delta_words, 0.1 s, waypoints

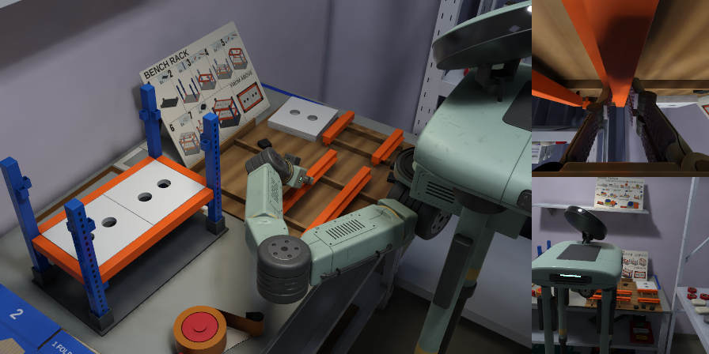R 121 982 1210, 43 64 63, -82 0 57, 22. Base. Camera 1043, 1 63 78, 100 -2 0

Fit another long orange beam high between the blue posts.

R up 15 tipaway 0 close 9 B500500500
